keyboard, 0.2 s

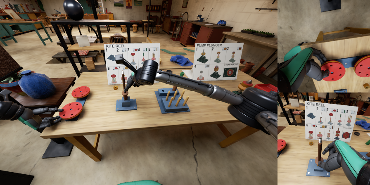R -58 315 381, -50 86 9, 18 1 98, 15, tips 15 27 125, 15 69 126, 7 44 66, -10 41 59, -22 41 53. L -410 423 282, 73 42 53, 34 -91 25, 32, tips 15 -23 124, 23 -70 125, 6 -70 125, -10 -40 66, -22 -39 60. Base. Head -5 32. Camera 1247, 1 68 73, 100 -2 0

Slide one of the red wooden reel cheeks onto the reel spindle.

R> d21 r4 s1 z18 thumb 0 -7 0 index 0 5 0 middle 0 0 5 ring 0 0 3 little 0 -1 3 L> d1
